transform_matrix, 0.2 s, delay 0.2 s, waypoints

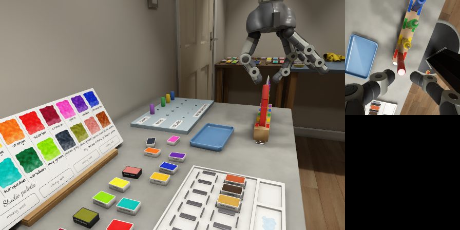R 305 232 181, -3 -5 -100, -59 -81 5, 26, tips 0 -25 176, 30 123 158, 0 23 178, -30 123 158. Base. Camera -135 738 302, 84 -42 -34, -46 -89 -4
matrix: 0.808 -0.589 -0.028 0.305 -0.590 -0.806 -0.045 0.232 0.004 0.053 -0.999 0.181; gripper: 0.026; thumb: 0.000 -0.025 0.176; index: 0.030 0.123 0.158; middle: 0.000 0.023 0.178; ring: -0.030 0.123 0.158
base: 0.000 0.000 0.000

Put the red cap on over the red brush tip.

matrix: 0.808 -0.589 -0.028 0.305 -0.589 -0.807 -0.047 0.232 0.005 0.054 -0.999 0.181; gripper: 0.014; thumb: 0.000 -0.019 0.176; index: 0.030 0.125 0.157; middle: 0.000 0.017 0.178; ring: -0.030 0.124 0.158
